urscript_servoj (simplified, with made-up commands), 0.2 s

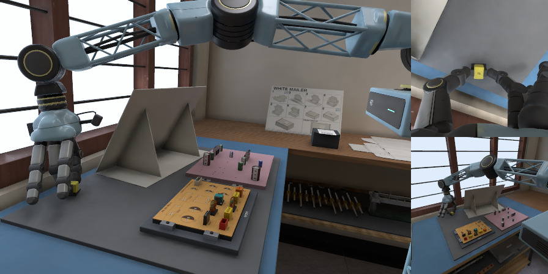R joints -9 81 44 42 -42 78 -80, 865 343 51, -17 -4 -98, -45 89 5, 34, tips 0 -31 175, 30 123 158, 0 26 177, -30 121 160. Torso joints 597. Base. Camera 346 827 330, 33 -92 -23, -94 -35 6
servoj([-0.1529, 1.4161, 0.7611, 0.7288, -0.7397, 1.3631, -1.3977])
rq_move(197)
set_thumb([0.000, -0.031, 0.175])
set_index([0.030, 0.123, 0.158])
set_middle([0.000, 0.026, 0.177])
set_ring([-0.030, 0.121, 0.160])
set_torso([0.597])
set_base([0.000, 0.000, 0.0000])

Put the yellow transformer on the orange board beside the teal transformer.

rq_move(224)
set_thumb([0.000, -0.022, 0.173])
set_index([0.030, 0.115, 0.164])
set_middle([0.000, 0.013, 0.173])
set_ring([-0.030, 0.113, 0.166])
set_base([0.000, 0.000, 0.0003])
